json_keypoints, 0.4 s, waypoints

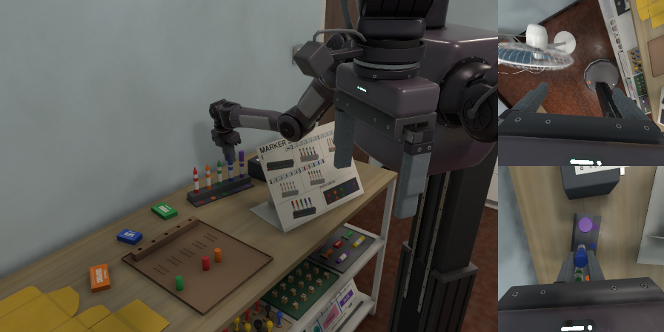R 232 -747 935, -17 -9 -98, -46 89 0, 20. L 397 343 1416, 0 0 -100, 0 -100 0, 110. Base. Camera 670 701 1647, -30 -84 -44, -94 34 -1
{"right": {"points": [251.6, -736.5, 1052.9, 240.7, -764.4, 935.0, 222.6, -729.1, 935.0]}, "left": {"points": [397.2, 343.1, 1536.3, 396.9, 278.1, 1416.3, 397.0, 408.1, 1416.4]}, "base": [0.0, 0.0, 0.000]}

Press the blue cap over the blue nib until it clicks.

{"right": {"points": [250.9, -736.1, 1052.7, 243.1, -769.9, 934.8, 219.0, -723.0, 934.7]}, "left": {"points": [397.1, 343.8, 1536.2, 396.8, 278.8, 1416.2, 396.8, 408.8, 1416.2]}}
